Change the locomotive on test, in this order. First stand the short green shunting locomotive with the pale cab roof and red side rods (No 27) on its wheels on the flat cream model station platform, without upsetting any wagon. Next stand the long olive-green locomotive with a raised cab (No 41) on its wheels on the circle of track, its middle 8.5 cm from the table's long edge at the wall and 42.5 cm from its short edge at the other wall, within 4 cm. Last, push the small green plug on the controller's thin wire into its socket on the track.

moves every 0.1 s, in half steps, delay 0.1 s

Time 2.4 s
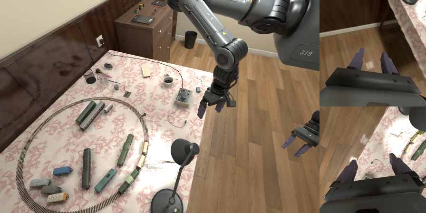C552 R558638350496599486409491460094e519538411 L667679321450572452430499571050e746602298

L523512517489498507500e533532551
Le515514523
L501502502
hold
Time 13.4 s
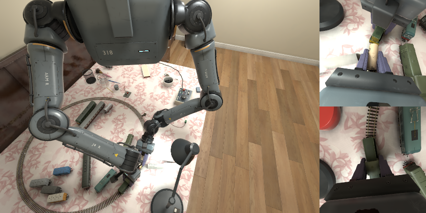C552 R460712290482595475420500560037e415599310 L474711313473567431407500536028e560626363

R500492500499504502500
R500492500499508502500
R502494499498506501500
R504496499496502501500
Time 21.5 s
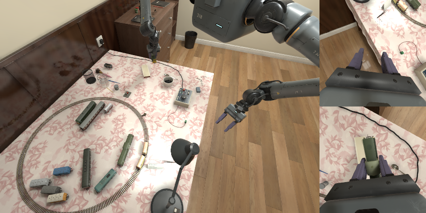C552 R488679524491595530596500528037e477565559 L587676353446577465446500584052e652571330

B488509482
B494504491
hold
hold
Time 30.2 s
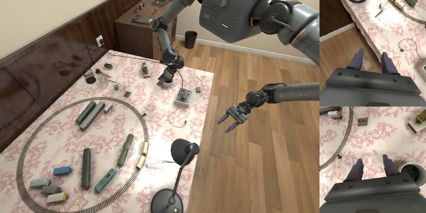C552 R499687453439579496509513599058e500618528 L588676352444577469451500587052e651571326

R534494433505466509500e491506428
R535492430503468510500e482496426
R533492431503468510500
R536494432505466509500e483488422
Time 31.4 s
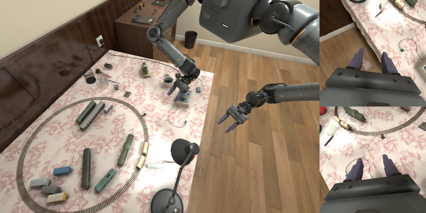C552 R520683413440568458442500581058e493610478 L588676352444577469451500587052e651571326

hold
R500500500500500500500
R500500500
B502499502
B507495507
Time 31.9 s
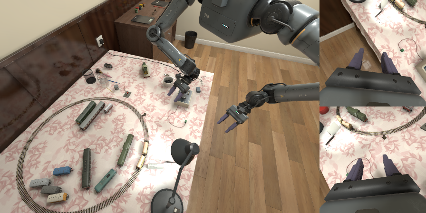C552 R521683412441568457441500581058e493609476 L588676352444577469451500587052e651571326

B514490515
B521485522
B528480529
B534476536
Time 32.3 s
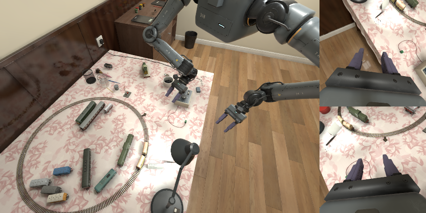C552 R516683410443568454437500578058e486609472 L586676353445577466447500585052e650571329

B539473542
B544470547
B549467551
B552465555
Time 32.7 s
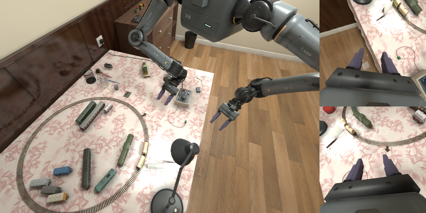C552 R502683402449568448428500569058e464609460 L578676355450577460437500578052e645571339

B555463558
B556462559
B557462559
B556463559
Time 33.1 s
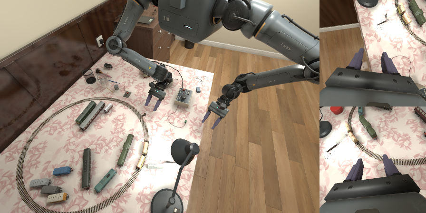C552 R483683389459568439417500556058e436609439 L567676356458577452424500565052e635571352

B555464558
B552466555
B549467552
B545469548
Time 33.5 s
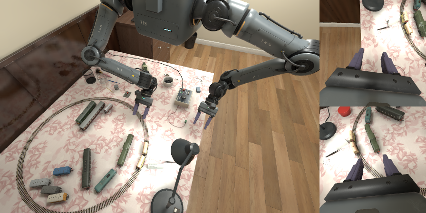C552 R467683372471568433408500540058e412609413 L556676354467577445414500551052e624571363

B540472542
B534476536
B528481530
B522485524
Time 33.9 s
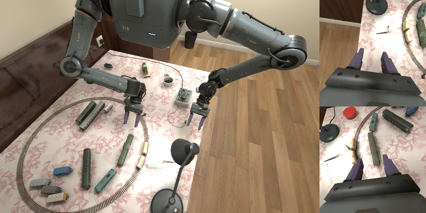C552 R458683358480568430404500527058e397609391 L547676352475577441408500539052e614571370

B515489516
B508494508
hold
hold
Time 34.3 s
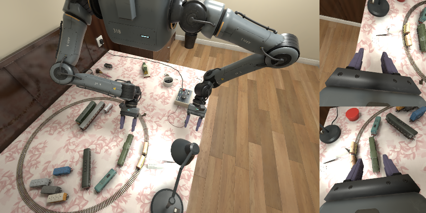C552 R454683352484568429402500522058e392609382 L544676351478577440406500534052e610571372

hold
hold
hold
hold
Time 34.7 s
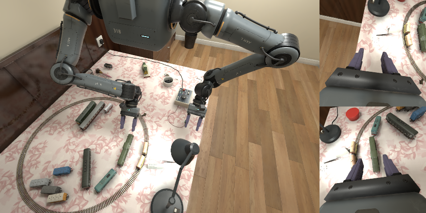C552 R455683352484568429402500522058e392609382 L545676351478577440406500534052e610571372

R499516488
R495536472
R490550457
R487560452
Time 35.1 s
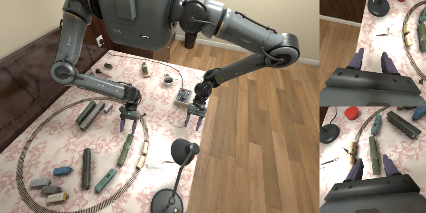C552 R454689348484568428402500522058e397604376 L545676351478577440406500534052e610571372

R486558454
R490550461e527482484
R492540469e506498498
R493532475e501504502
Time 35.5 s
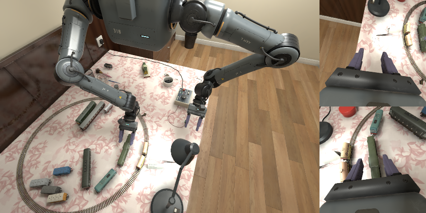C552 R451701338483568428402500522058e408595368 L545676351478577440406500534052e610571372

R496530478e501508504
R497530480e500512506
R495526483e498512509
R496522485e498510507
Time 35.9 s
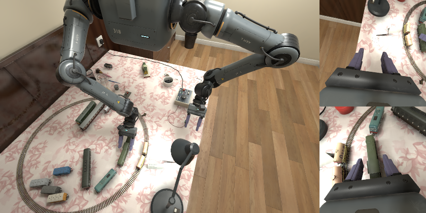C552 R450707333483568429402500522058e409597369 L545676351478577440406500534052e610571372

R498514492e497506505
hold
hold
hold
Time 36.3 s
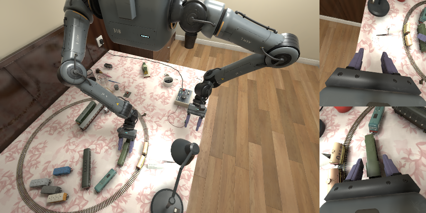C552 R450710331484568429402500522058e408599371 L545676351478577440406500534052e610571372

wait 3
R499500498500500500492
R499500498500500500460e492502502
R500500500500500500460
R498500501500500500460
R500500500500500500461
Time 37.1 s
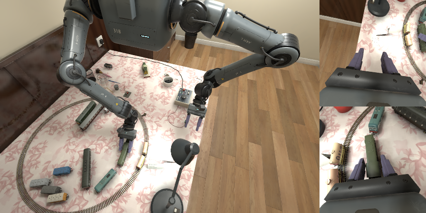C552 R450710331484568429402500522039e407599371 L545676351478577440406500534052e610571372

hold
hold
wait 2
R500476500
R500448500
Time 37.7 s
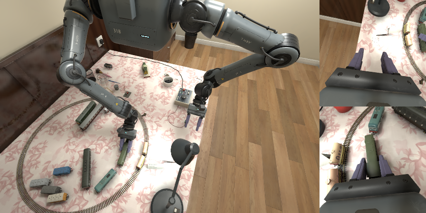C552 R450709331484568429402500522038e407599371 L545676351478577440406500534052e610571372

R493422498
R482412503
R453428509499500502500
R423454515499500504500
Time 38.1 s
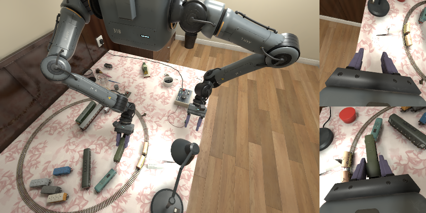C552 R447693332484569429402500522038e396593369 L545676351478577440406500534052e610571372

R405478517500500506500
R403492518502500506500
R422498517502500506500
R439500512
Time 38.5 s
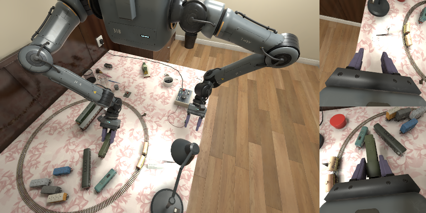C552 R426688336481568429402495522038e384582368 L545676351478577440406500534052e610571372

R447500512501500504500e476478504
R449500512e435500534
R449500512501500504500e405520563
R449498512e413526569
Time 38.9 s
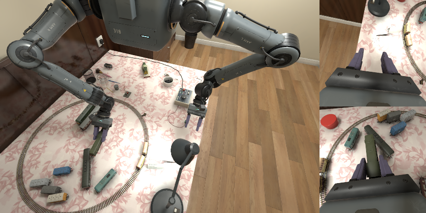C552 R415689338479568430403493522038e376578371 L545676351478577440406500534052e610571372

R451496509499500502500e436520561
R448498508499500502500e450514553
R429498513499500504500e447506558
R408498519500500506500e442502568
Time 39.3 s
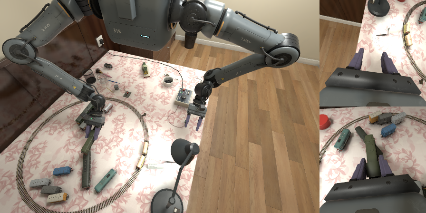C552 R403689341477568430403490522038e359583386 L545676351478577440406500534052e610571372

R398498521500500506500e442498576
R400498521502500506500e444496584
R400498521502500506500e448496591
R398498521500500506500e455496595
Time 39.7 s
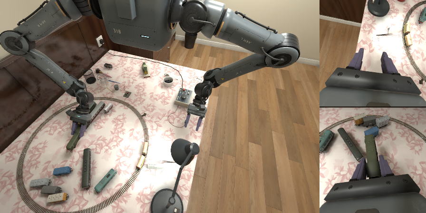C552 R381688345474568431403486522038e346582403 L545676351478577440406500534052e610571372

R398498521500500506500e463496595
R400498521502500506500e471494591
R400500523501500504500e478494587
R399502523e485494581
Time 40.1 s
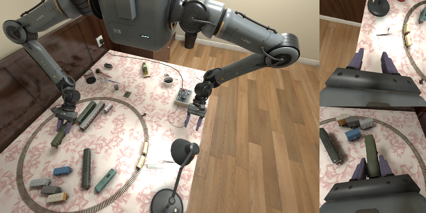C552 R358689350471567431404481522038e338581423 L545676351478577440406500534052e610571372

R402506527e490496571
R404508528499500496500e492490554
R405512530498500492500
R406514529497500488500
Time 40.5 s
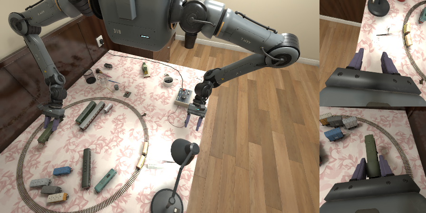C552 R337691356473567431404483522038e335579439 L545676351478577440406500534052e610571372

R411516530496500486500
R421516530497500488500
R440512522497502490500
R459508515498502494500
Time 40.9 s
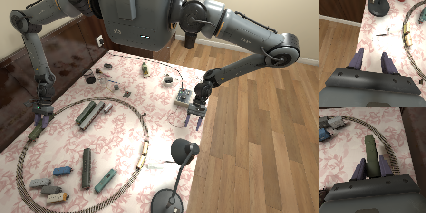C552 R318695363479568429403493522038e335578443 L545676351478577440406500534052e610571372

R479504508
R494500502500500500500
hold
hold
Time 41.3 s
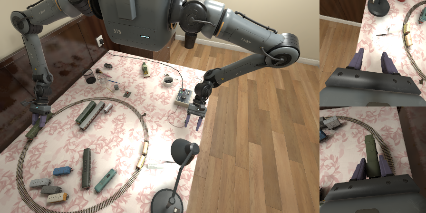C552 R314696364480568429403495522038e335579443 L545676351478577440406500534052e610571372

hold
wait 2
R487500489501500510500
R472504481503500518500
R461510488502500516500
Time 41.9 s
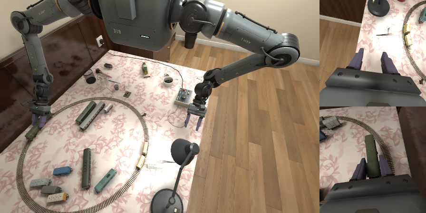C552 R313696363478567429403492522038e335580442 L545676351478577440406500534052e610571372

R453514502503500512500
R454518513502500508500
R456518512
R463522508
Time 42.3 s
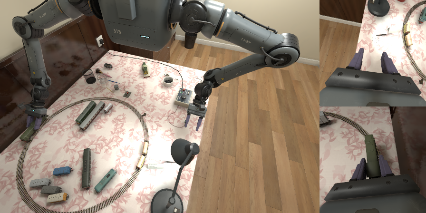C552 R304699362472566431404482521038e337584439 L545676351478577440406500534052e610571372

R471522506499500498500
R480520503497500490500
R486520504496502485500
R490518503496502485500
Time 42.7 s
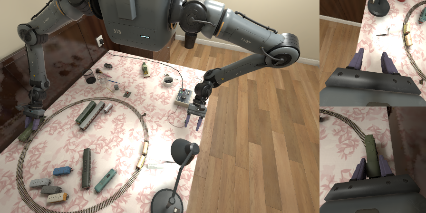C552 R297704364475567430403486521038e340591436 L545676351478577440406500534052e610571372

R494516502498500484500
R497512503499500488500
R499508502498500494500
R500504500
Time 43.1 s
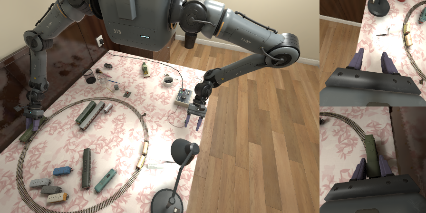C552 R296708364482568429403498522038e343597434 L545676351478577440406500534052e610571372

R502502499
R504498499
R506498498
R504498499
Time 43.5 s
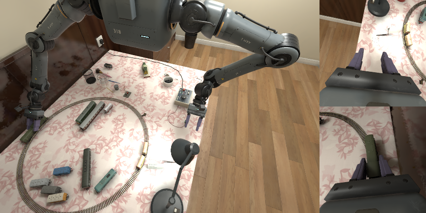C552 R297709364483568428402498522038e344598434 L545676351478577440406500534052e610571372

R504498499
R504498499
hold
R504500499
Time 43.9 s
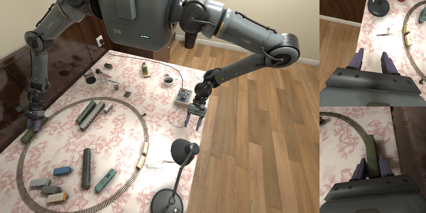C552 R297709364482568428403498522038e343597434 L545676351478577440406500534052e610571372

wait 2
R504496499
R502494499
R500492500
R498492499
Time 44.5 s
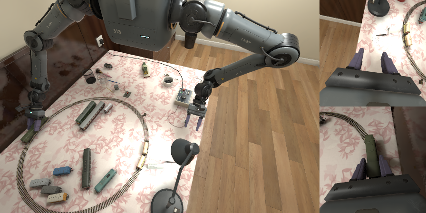C552 R298709364483568428402498522038e343596434 L545676351478577440406500534052e610571372

R498494501
R502496499
R502500499
R502500499
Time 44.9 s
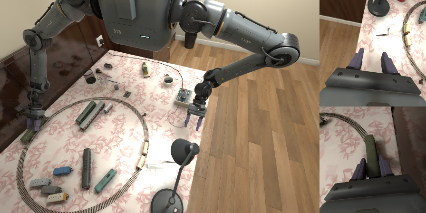C552 R298708364483568428402498522038e342595435 L545676351478577440406500534052e610571372

Re502502491
R498498501
hold
hold
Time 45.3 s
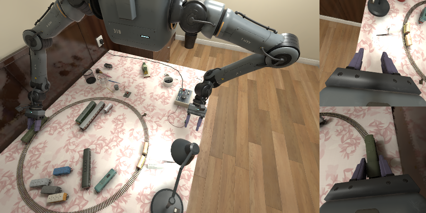C552 R298708364483567428402498522038e342596434 L545676351478577440406500534052e610571372

R500502500
R500504500
R500504500
R498502501
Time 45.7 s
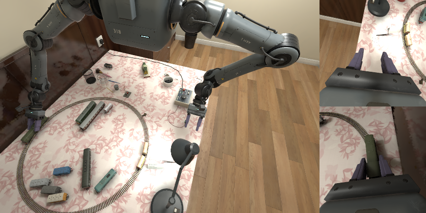C552 R298709364483568428402498522038e343596434 L545676351478577440406500534052e610571372

R498502501
hold
hold
hold
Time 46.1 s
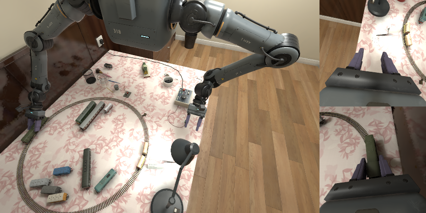C552 R298709364483568428403499522038e343597434 L545676351478577440406500534052e610571372

R498502501
R496502501
R494502502
hold
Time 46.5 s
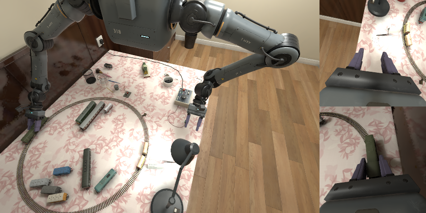C552 R298709363483568428403499522038e343597434 L545676351478577440406500534052e610571372

hold
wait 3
R499502502
R501502502501500502518
hold
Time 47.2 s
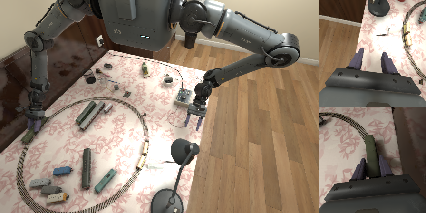C552 R298709363483567428403499522038e343597434 L545676351478577440406500534052e610571372

hold
hold
hold
hold
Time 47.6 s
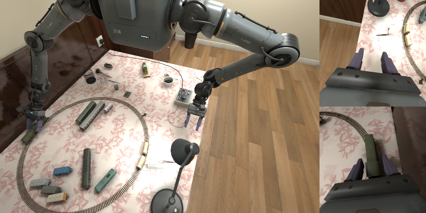C552 R298709364483568428403498522056e343597434 L545676351478577440406500534052e610571372

hold
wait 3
R500496500
R503478510
R505454519
